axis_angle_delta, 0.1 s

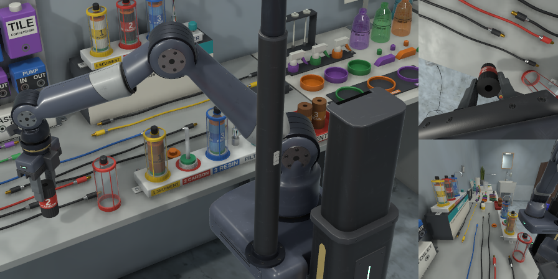R 327 513 918, 0 0 -100, 60 -80 0, 40. Base. Camera -965 821 1949, 70 -41 -58, -52 -86 -2

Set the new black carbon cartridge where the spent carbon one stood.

position: 0.1 -1.3 5.8; rotation: -0.06 0.02 -1.00 1.3; gripper: 3.1
base: 0.0 0.0 0.0
